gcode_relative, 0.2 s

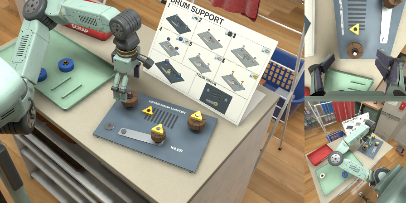R 552 -170 104, 0 0 -100, -96 -28 0, 108. Base. Camera -75 -801 980, 52 44 -73, 65 -76 0

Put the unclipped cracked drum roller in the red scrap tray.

G91 G1 X0.0 Y-0.1 Z-33.9 A0.0 B0.0 C0.0 S67.8
